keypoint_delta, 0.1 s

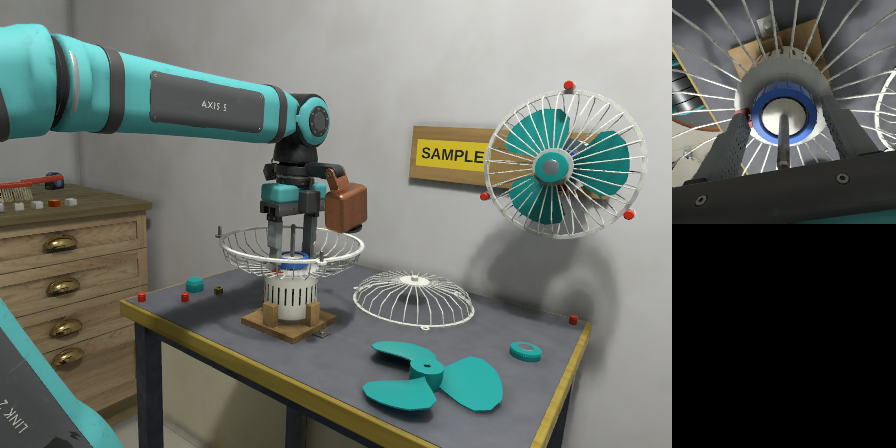R -64 208 750, -1 100 0, 65 0 76, 66. Camera 1185, 1 20 98, 100 -6 0

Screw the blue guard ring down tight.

R499500500550500479453500519
